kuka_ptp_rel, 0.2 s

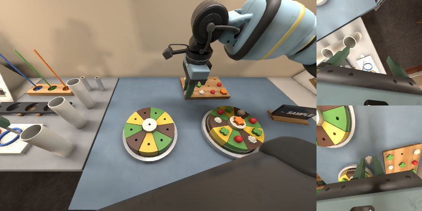R joints 137 47 -90 113 -77 96 -9, 469 -210 113, 1 0 -100, 97 -26 1, 24. L joints 150 67 -86 123 117 -108 96, 380 308 194, -1 0 -100, -58 81 0, 110. Torso joints 326. Base. Head -16 50. Camera 214 -22 382, 62 -18 -77, -28 -96 0

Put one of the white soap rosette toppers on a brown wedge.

R: PTP_REL {A1 -0.15, A2 -6.08, A3 1.12, A4 3.22, A5 1.30, A6 -1.61, A7 9.82}
R: GRIP(18.5)
